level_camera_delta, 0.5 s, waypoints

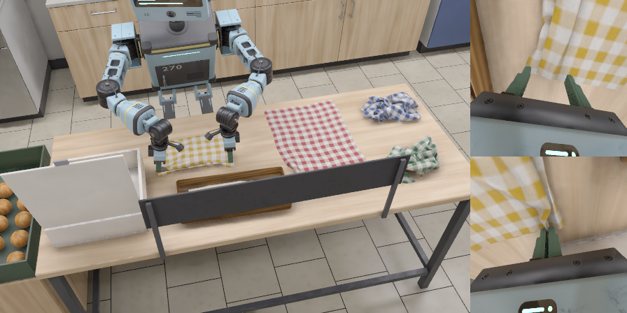R -370 1356 1277, -19 98 -4, 15 -1 -99, 3. L -69 1349 1338, 0 100 0, -11 0 99, 64. Base. Camera 1386, -2 71 70, 100 3 0

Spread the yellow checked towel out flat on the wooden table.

R500500500500500500497 L500518500500500500500 B500500500
